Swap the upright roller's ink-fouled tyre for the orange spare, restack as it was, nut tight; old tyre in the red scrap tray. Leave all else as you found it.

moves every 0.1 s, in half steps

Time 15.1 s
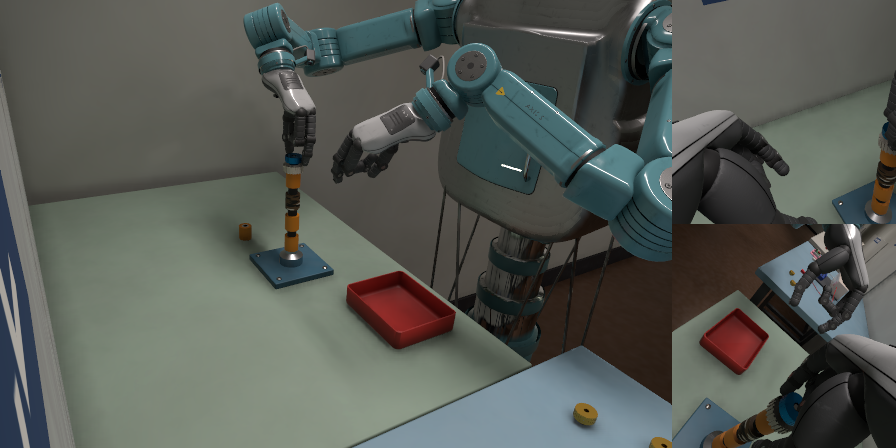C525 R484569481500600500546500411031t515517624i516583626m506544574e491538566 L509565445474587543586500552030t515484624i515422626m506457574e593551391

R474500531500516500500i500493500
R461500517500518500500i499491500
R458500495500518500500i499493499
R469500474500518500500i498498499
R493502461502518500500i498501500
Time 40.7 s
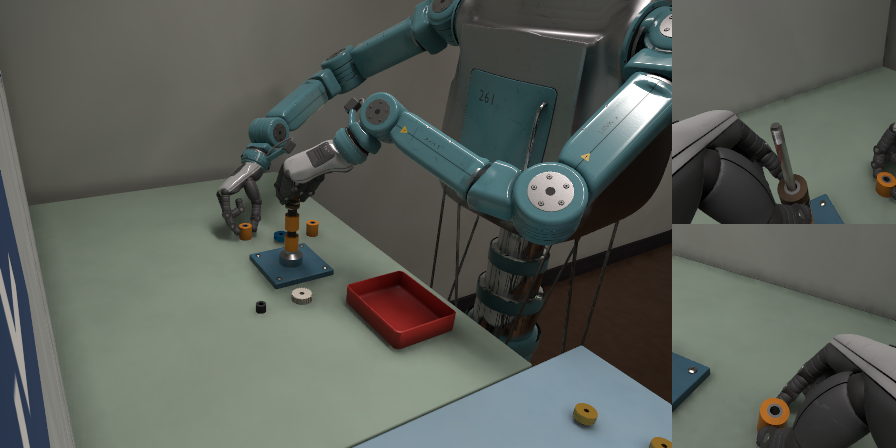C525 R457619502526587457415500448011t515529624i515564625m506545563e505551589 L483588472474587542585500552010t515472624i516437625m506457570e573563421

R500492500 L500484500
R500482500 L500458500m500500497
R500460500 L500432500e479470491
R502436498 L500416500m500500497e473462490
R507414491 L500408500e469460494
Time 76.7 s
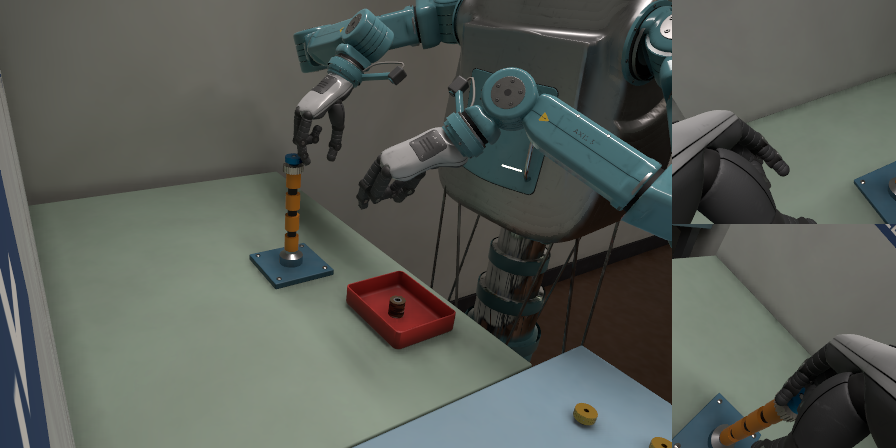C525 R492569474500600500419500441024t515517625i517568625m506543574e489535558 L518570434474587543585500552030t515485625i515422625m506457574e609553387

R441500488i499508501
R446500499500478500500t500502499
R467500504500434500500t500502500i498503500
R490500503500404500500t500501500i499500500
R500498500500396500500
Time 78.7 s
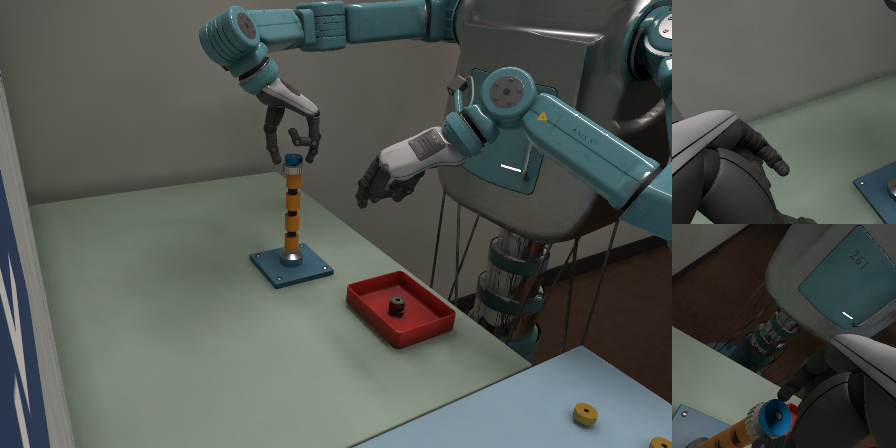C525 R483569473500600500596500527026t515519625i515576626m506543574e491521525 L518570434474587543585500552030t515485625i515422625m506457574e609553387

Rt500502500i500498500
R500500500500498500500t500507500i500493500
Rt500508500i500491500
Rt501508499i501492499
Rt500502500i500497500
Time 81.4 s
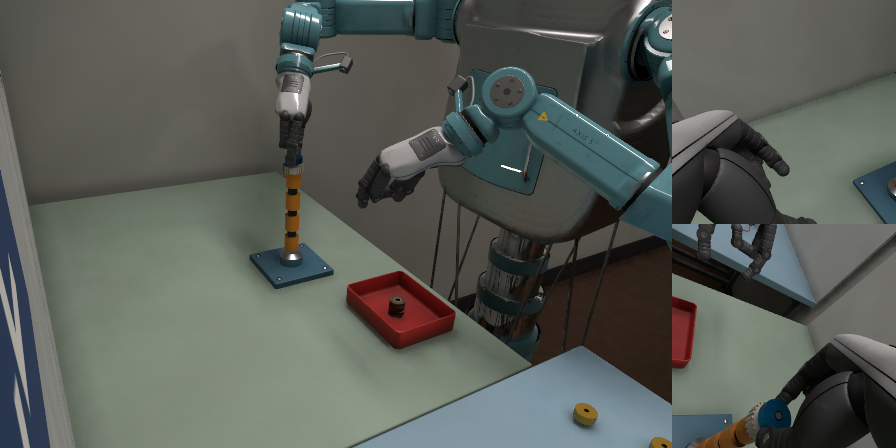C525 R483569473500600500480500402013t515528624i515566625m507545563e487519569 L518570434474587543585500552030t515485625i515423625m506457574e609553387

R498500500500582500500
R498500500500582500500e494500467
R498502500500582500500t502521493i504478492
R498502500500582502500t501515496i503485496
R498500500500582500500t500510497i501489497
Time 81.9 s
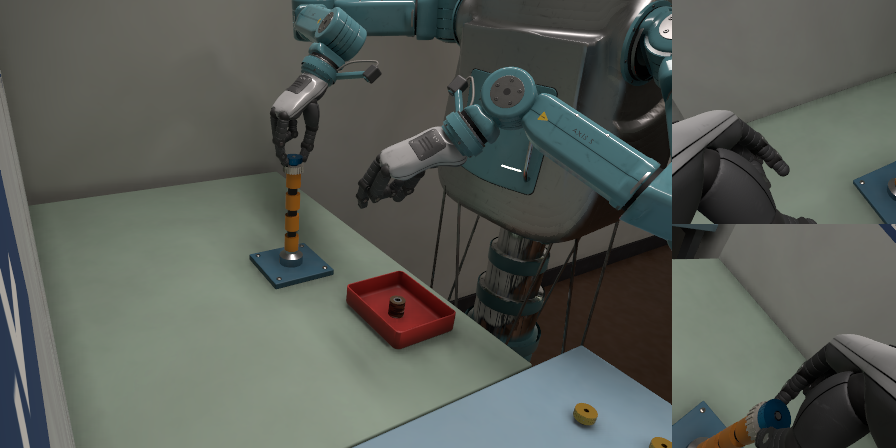C525 R483569473500600500420500441013t515527624i517566625m507545563e486520560 L518570434474587543585500552030t515485625i515422625m506457574e609553387

R498500500500580500500t502513496i501487496e499504429
R500502500500558500500t504516496i501485496
R500500500500526502500t505519495i502483495
R500500500t506521494i502482494
Rt507523493i502479493
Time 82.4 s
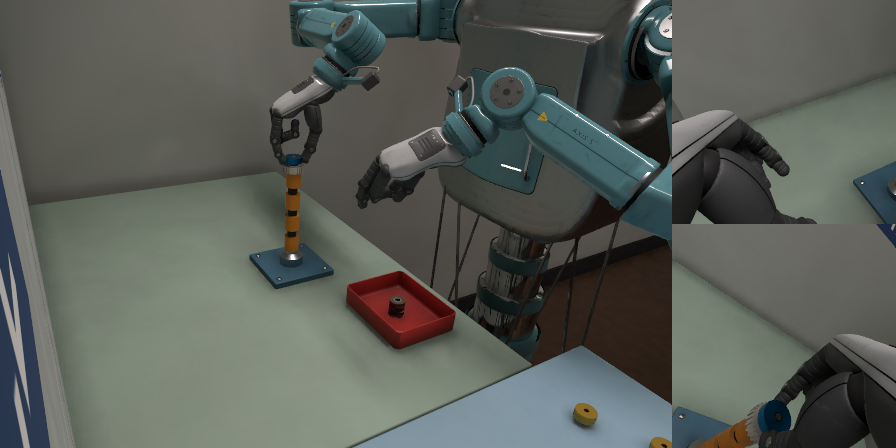C525 R483569473500600500403499477013t512527624i516565625m507545563e486521549 L518570434474587543585500552030t515485625i515423625m506457574e609553387

Rt507524492
hold
Rt508524493
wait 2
Rt505515496i502487496
Rt501502500i501498500
Rt500499500i500501500
Rt500499500i500501500
Rt500499500i499502500
Rt501498500i500502500
Rt502493500i500507500m500499503
Rt502490500i500510500m500499506
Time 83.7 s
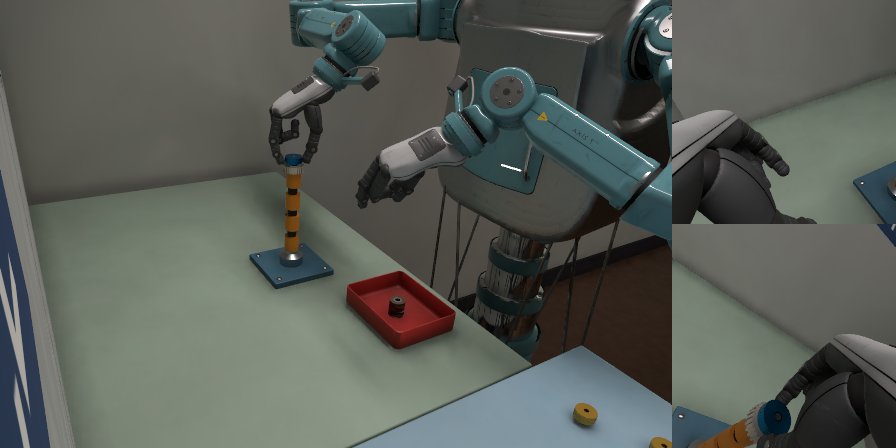C525 R483569473500600500403500477020t512522624i515570626m507544563e486521549 L518570434474587543585500552030t515485625i515423625m506457574e609553387

Rt502493500i500508500m500500506
Rm500500506
Rm500500506
Rt501500500
hold
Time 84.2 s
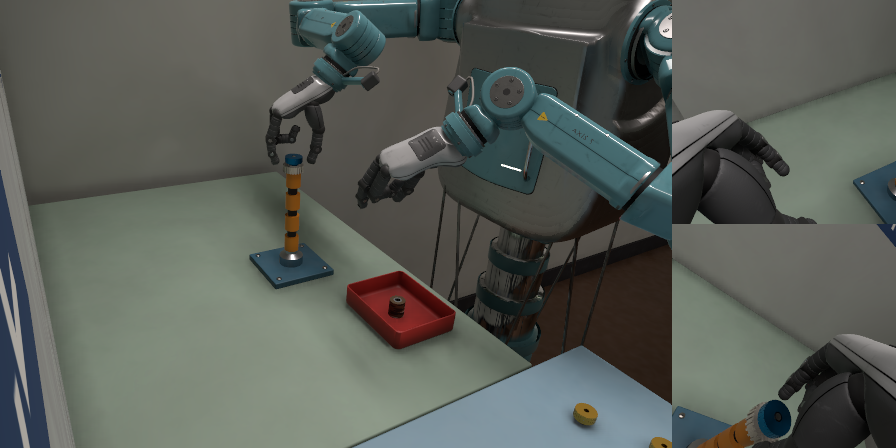C525 R483569473500600500403500477030t515516624i515578626m507544573e486521549 L518570434474587543585500552030t515485625i515422625m506457574e609553387

hold
R500490500
R500468500
R497446504498498500500
R494432515496494497500
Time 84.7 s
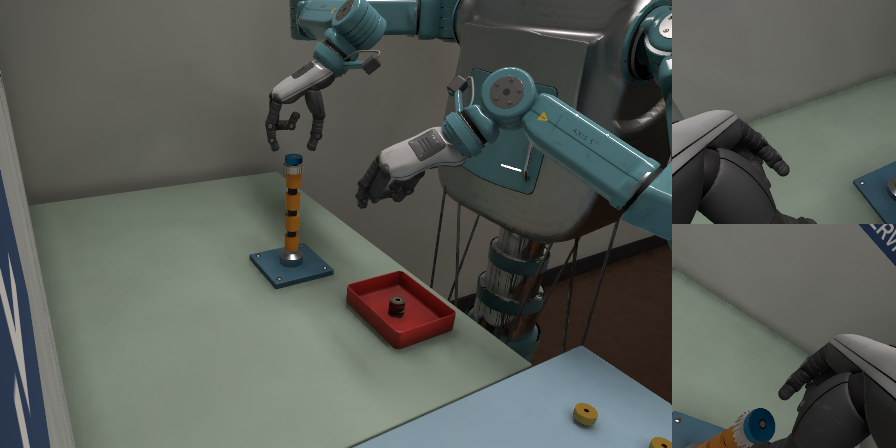C525 R483563473500600499403500476030t515516624i515578626m507544574e485518550 L518570434474587543585500552030t515485625i515422625m506457574e609553387

R488436529495486495500
R480464544491478493500
R475492555487472492500
R474506559485470490500
R474506559485468490500e531504615
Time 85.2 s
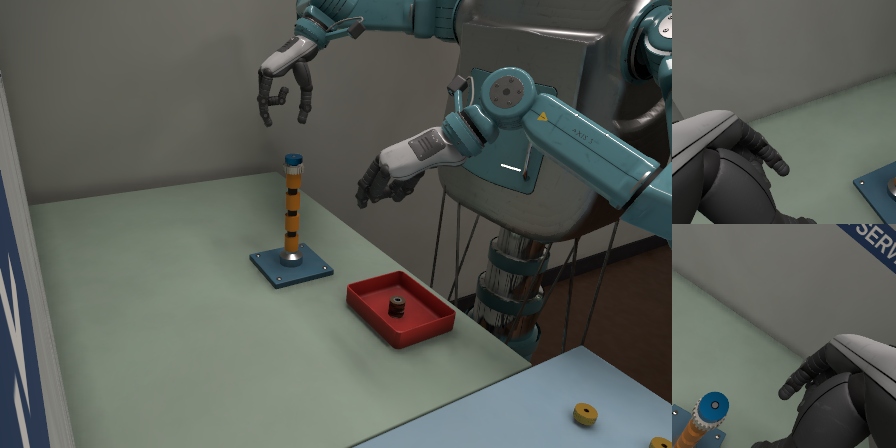C525 R477555486508599490411503455030t515516624i515578626m507544574e487517572 L518570434474587543585500552030t515485625i515423625m506457574e609553387

R474506559485468490500
R474508559487470490500
R472508559487470490500
R472506557485470490500
R473504555485470492500
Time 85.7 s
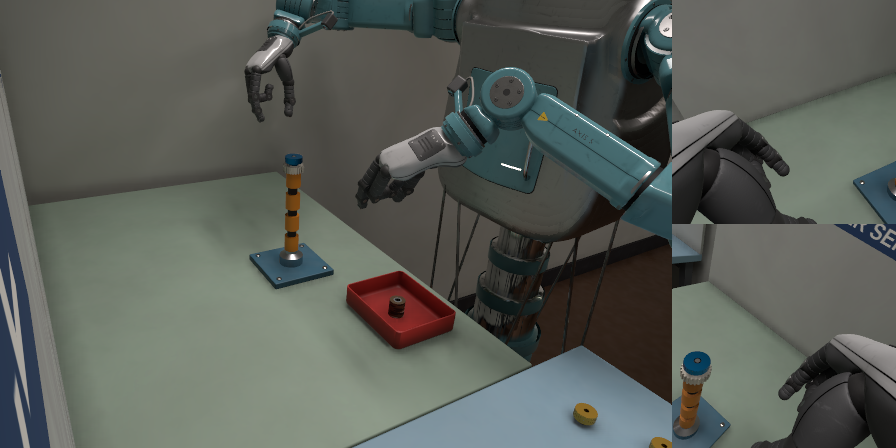C525 R471557501521596481427502432030t515516624i515578626m507544574e498517595 L518570434474587543585500552030t515485625i515423625m506457574e609553387

R475504551487474492500
R481504540491480495500
R489504525494486497500
R494502511
hold
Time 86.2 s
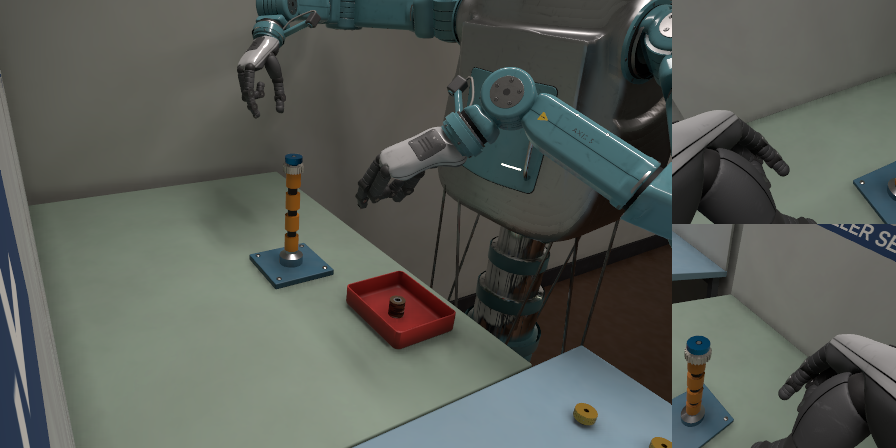C525 R467558508526594478437500423030t515516624i515578626m507544574e503517602 L518570434474587543585500552030t515485625i515423625m506457574e609552387

hold
hold
hold
hold
hold
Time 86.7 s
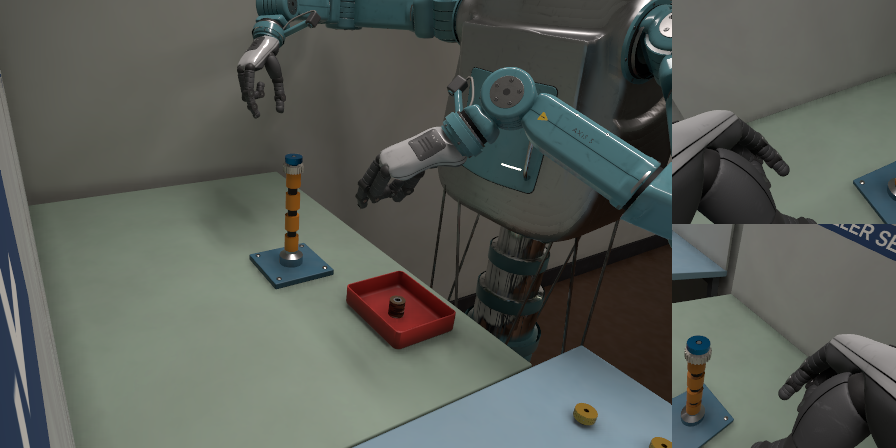C525 R468558508527594478437500423030t515516624i515578626m507544574e503517602 L518570434474587543585500552030t515485625i515423625m506457574e609552387

hold
hold
hold
hold
hold
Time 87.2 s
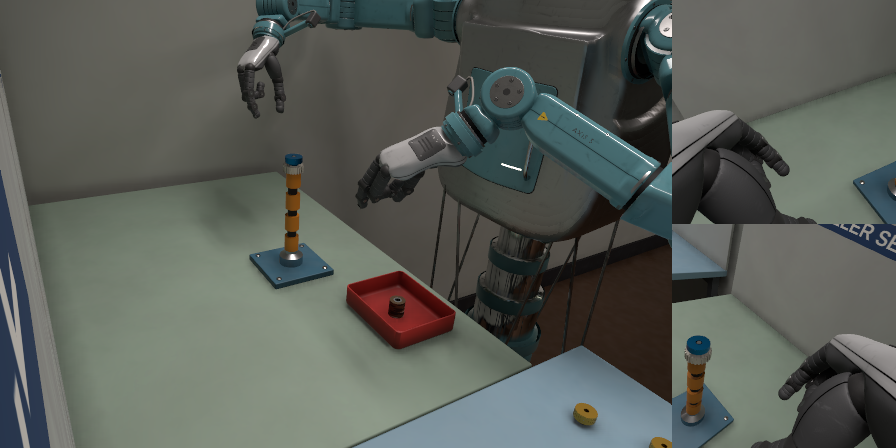C525 R468558508527594478437500423030t515516624i515578626m507544574e503517602 L518570434474587543585500552030t515485625i515423625m506457574e609552387

done
